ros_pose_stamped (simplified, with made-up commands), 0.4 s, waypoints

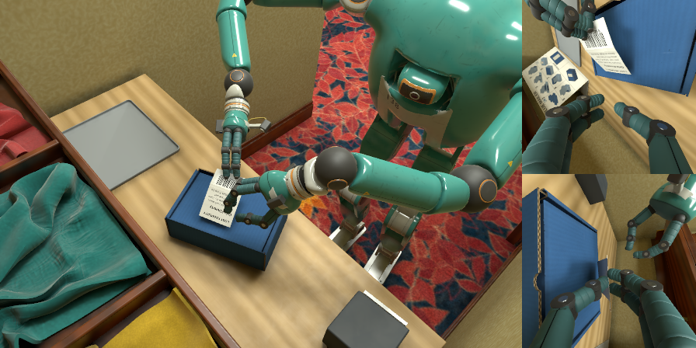R 598 -196 913, 75 59 -30, 30 10 95, 0, tips 0 -8 145, 12 5 146, -12 6 147. L 682 -104 946, 40 -61 -69, -5 73 -68, 13, tips 0 16 145, 12 -14 146, -12 -14 147. Base. Camera 1038 239 1669, -49 -40 -77, -65 76 2
right_pose: {position: {x: 0.5979, y: -0.1964, z: 0.9133}, orientation: {x: 0.388, y: 0.706, z: 0.545, w: 0.231}}
right_gripper: {position: 0.0000}
right_thumb: {thumb_x: 0.0000, thumb_y: -0.0075, thumb_z: 0.1450}
right_index: {index_x: 0.0115, index_y: 0.0054, index_z: 0.1463}
right_middle: {middle_x: -0.0115, middle_y: 0.0057, middle_z: 0.1466}
left_pose: {position: {x: 0.6816, y: -0.1038, z: 0.9462}, orientation: {x: -0.097, y: 0.913, z: -0.351, w: 0.184}}
left_gripper: {position: 0.0131}
left_thumb: {thumb_x: 0.0000, thumb_y: 0.0158, thumb_z: 0.1454}
left_index: {index_x: 0.0115, index_y: -0.0145, index_z: 0.1465}
left_middle: {middle_x: -0.0115, middle_y: -0.0142, middle_z: 0.1467}
base: {forward: 0.0000, left: 0.0000, turn_left: 0.000}

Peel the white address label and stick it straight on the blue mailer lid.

right_pose: {position: {x: 0.5972, y: -0.2049, z: 0.9133}, orientation: {x: 0.387, y: 0.708, z: 0.545, w: 0.227}}
right_thumb: {thumb_x: 0.0000, thumb_y: 0.0003, thumb_z: 0.1415}
right_index: {index_x: 0.0115, index_y: -0.0004, index_z: 0.1435}
right_middle: {middle_x: -0.0115, middle_y: -0.0017, middle_z: 0.1432}
left_pose: {position: {x: 0.6821, y: -0.1040, z: 0.9472}, orientation: {x: -0.098, y: 0.913, z: -0.349, w: 0.185}}
left_gripper: {position: 0.0134}
left_thumb: {thumb_x: 0.0000, thumb_y: 0.0161, thumb_z: 0.1455}
left_index: {index_x: 0.0115, index_y: -0.0148, index_z: 0.1466}
left_middle: {middle_x: -0.0115, middle_y: -0.0145, middle_z: 0.1468}
